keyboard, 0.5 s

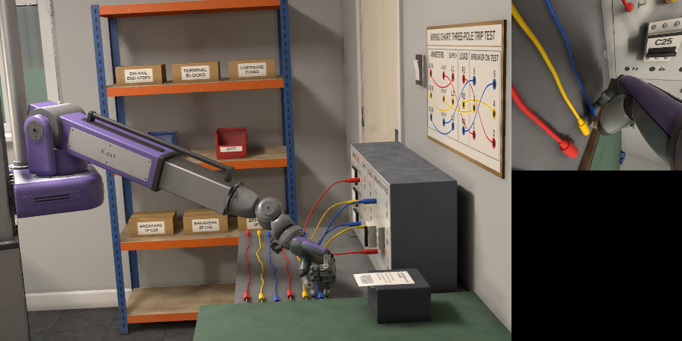R 120 577 1541, -2 74 -67, 100 3 0, 0, tips 15 35 121, 16 61 122, 6 36 86, -9 31 77, -18 32 69. Base. Camera 1391, -1 18 98, 100 5 0

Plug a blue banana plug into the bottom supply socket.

> thumb 0 4 0 index 0 1 0 little 1 0 1
